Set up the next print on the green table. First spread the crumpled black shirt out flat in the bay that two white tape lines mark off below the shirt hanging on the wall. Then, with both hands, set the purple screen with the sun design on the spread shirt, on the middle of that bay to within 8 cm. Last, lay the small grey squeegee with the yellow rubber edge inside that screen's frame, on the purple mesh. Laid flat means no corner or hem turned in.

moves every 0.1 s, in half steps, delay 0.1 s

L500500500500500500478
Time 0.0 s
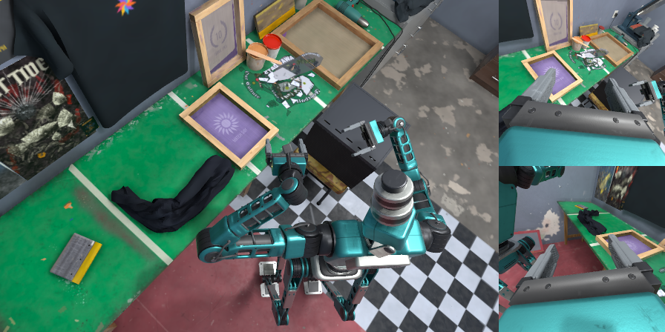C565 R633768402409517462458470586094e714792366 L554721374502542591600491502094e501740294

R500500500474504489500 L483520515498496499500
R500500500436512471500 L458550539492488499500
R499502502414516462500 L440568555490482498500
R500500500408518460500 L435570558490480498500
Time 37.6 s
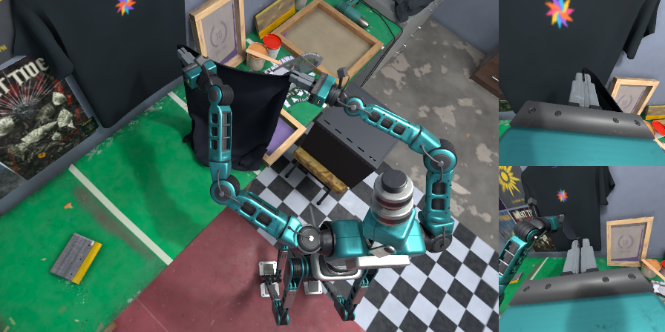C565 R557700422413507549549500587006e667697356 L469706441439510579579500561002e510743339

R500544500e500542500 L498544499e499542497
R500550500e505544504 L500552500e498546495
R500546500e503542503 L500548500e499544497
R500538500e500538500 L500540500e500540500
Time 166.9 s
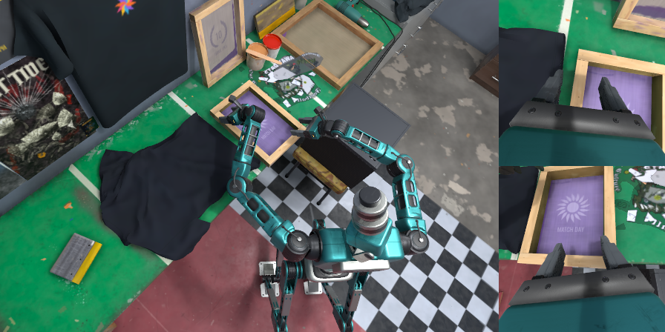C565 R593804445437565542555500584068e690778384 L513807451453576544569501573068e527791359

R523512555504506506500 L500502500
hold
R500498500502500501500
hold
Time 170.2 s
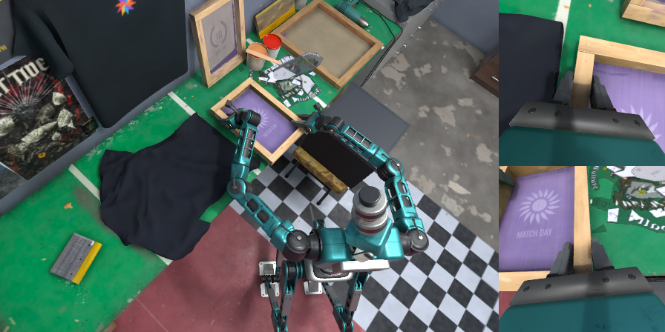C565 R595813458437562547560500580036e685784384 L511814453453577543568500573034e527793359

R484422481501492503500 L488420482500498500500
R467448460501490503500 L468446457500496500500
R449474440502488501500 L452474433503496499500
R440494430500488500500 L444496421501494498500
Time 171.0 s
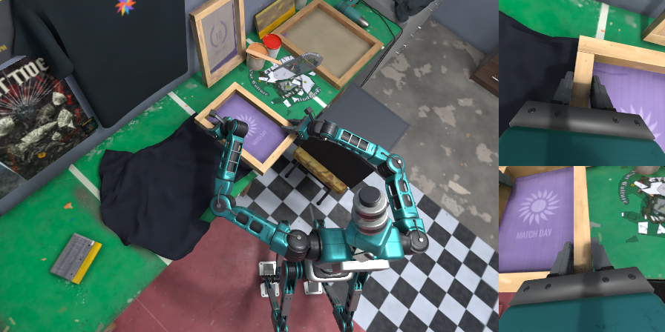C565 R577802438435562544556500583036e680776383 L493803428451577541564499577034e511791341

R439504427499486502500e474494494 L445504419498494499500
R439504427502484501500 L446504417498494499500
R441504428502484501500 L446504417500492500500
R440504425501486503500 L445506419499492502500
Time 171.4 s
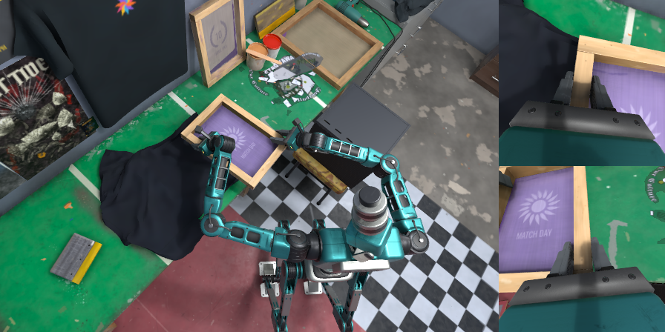C565 R562804422433562540551500586036e671774382 L479805407449577539560499580034e501786316

R440504425499486502500 L445506419
R439504427500486500500 L446504417500494500500
R441504428502486501500 L446504417500494500500
R441506428501486503500 L447506418498494499500
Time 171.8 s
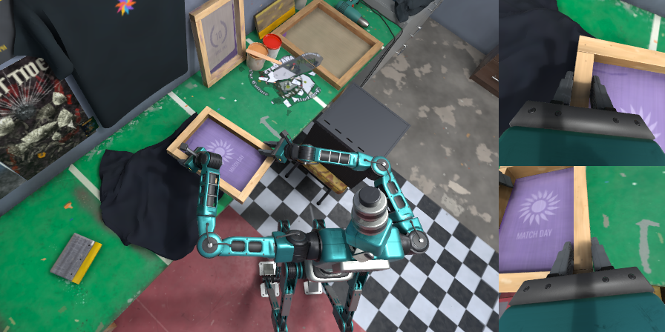C565 R549805407431562538548500588036e660773378 L467807389448577537557499582034e500773296

R444510431501486503500 L448510422497492501500
R458522446502486501500 L460524440
R470536462 L474538459
R485544479 L487544479499498502500
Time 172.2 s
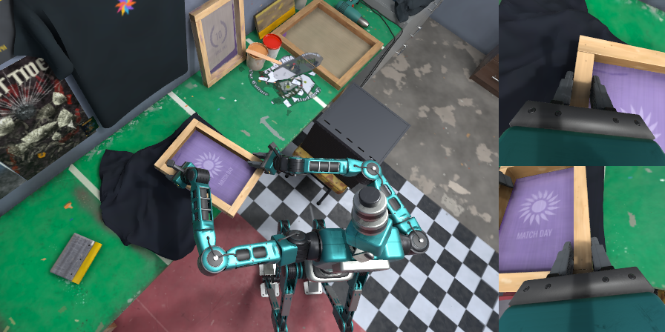C565 R539811397430562535545500589036e652776374 L457812376446577535554499584034e503765285

R494548489 L497546492
R499548493 L501548498
R500544494 L502546501
R500526496 L502526501
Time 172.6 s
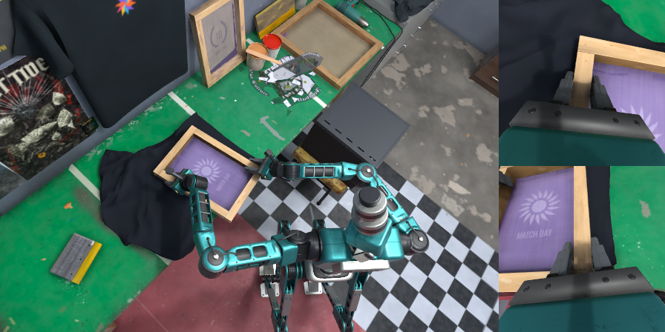C565 R539821396430562535545500589036e651782374 L457822375446577535553499585034e503765286

R500508496 L501508503
hold
L500500500
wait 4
R500500496499492502526
hold
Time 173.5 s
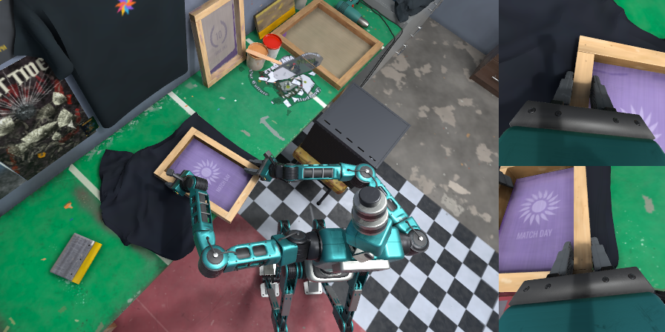C565 R539822396430562535545500589036e651782374 L457824375446577535553499585034e503765286

hold
R500500500500494500500
hold
hold
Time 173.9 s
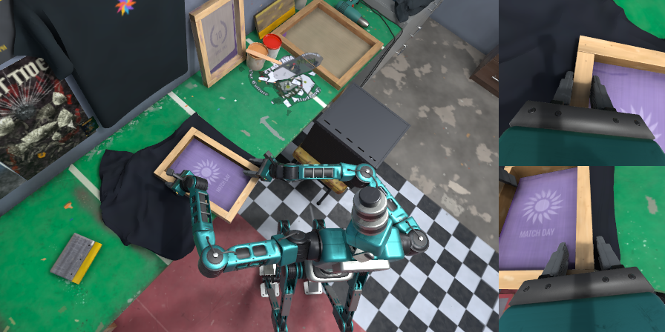C565 R538822395428562533542500591062e651783374 L457824375446577535554499584034e503765286

R504492502
R509464499
R512438496
R511428494
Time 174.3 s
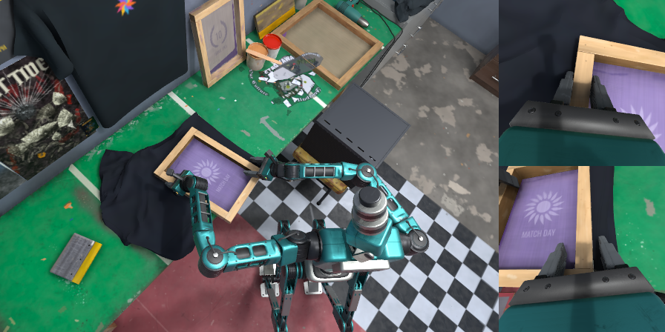C565 R540817395428562532542500591062e653779375 L457824375446577535553499585034e503765286

R513436495e511460505 L495500502
R518458494e515470506 L481498505
R521478491e520482508 L467498506
R522484489 L463498506
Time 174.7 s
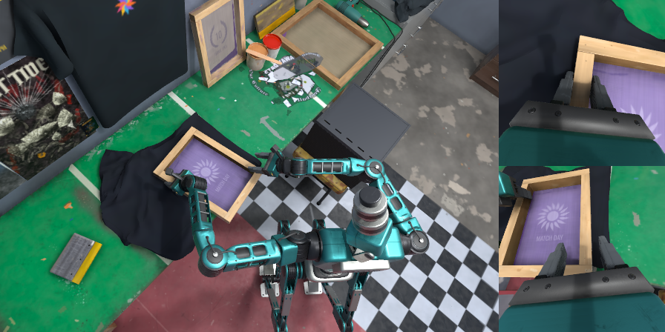C565 R543805394428562532541500591062e656773376 L455823376446577535554500584034e503766287

R522484489 L463498506500498500500
R523486492 L463496506
R519488491 L467496506
R510492496
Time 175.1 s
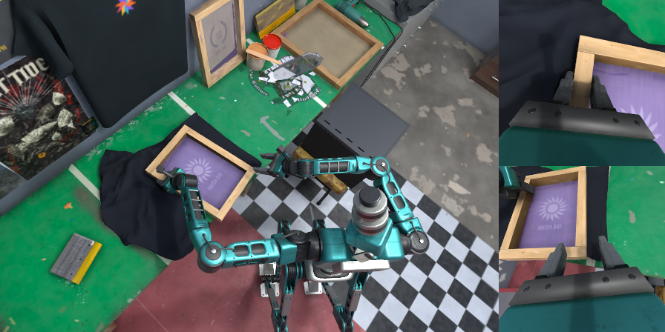C565 R548802391428562532542500591062e661770378 L447823377446577535554500584034e501769290

L496498500
R500500500
hold
hold
hold
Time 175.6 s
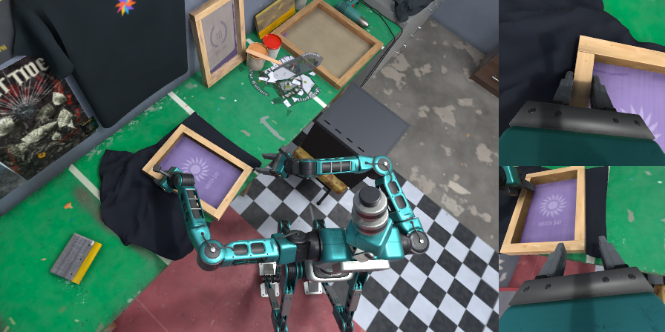C565 R549801391428562532542500591062e662770378 L445823378446577534553500584034e501770291

hold
R538478503499506497500 L484498502
R578458506497510497500 L467498506
R591450510497512497500 L461496505
R588452508498514495500 L460498507
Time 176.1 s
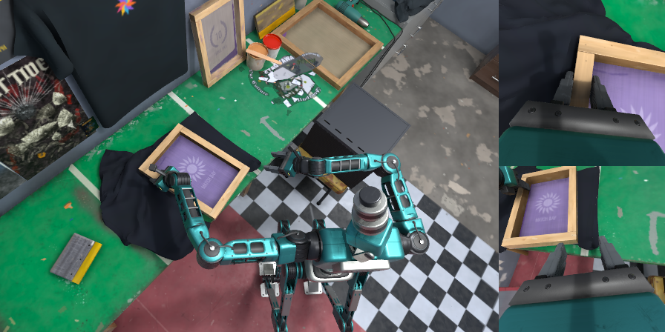C565 R560795391431563535546501589062e669767380 L440823379446577534554500584034e501771293

R588452508498514495500 L461498505
R590452507496514494500 L463498506
R590452507496514494500e570464494 L460496507502498501500
R588452508498514495500e569464490 L461498505
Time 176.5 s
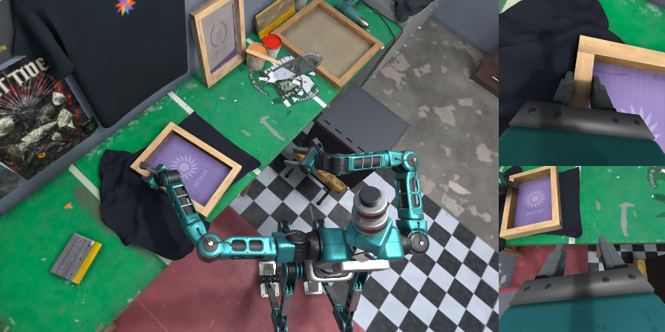C565 R580784393437566541555501583062e684760381 L431823380446577534554500584034e500776298

R589450509498514495500 L465502505
R592450508496514494500 L470504505500498500530
R590452507496512494500 L481504503
R581456508496512494500 L496496500
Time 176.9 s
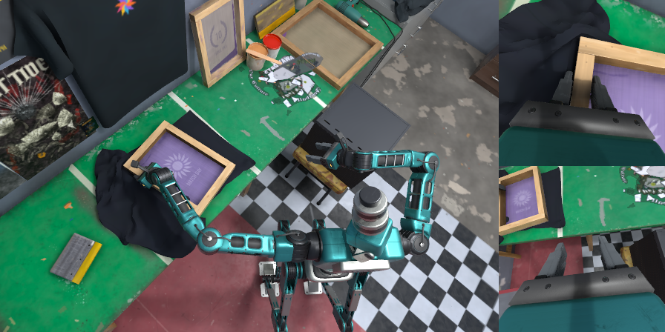C565 R602772395445569546564500577062e703752377 L424824381446577534553499585045e500781305

R552472504497508497500 L505454498
L509412493
L512396492
L511404494
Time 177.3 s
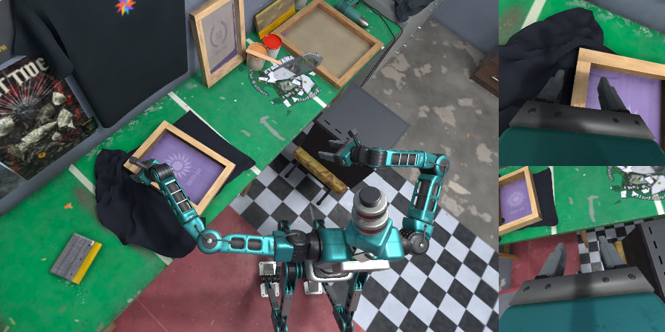C565 R608769395447571547567500574062e708751376 L426807380446577534553500585064e500779304

L506442496
hold
hold
L500502500
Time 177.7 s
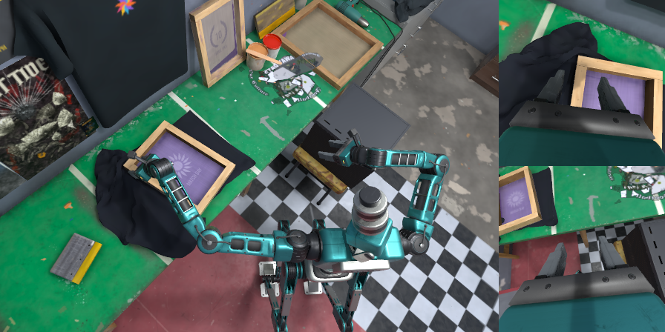C565 R608769395448571547567500574062e708751376 L426800380446577534553500585064e500779306

L498500495500500500460
L483508463502492505460
L465516427504484510460
L461516412504482512460e506462429
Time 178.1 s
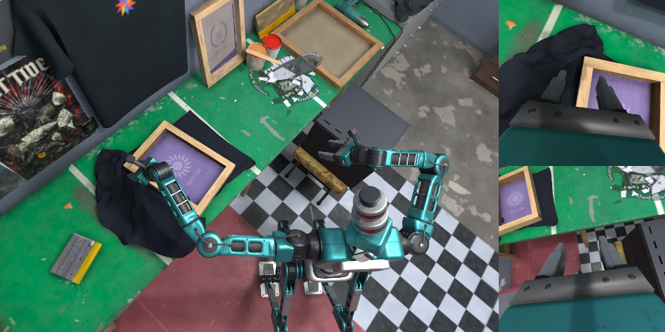C565 R608769395448571547567500574062e707751376 L424801374442575532549500587053e500778302

L461516412504482510460
L461518410504480510467
L462518409504480512500
L461518410504480512500
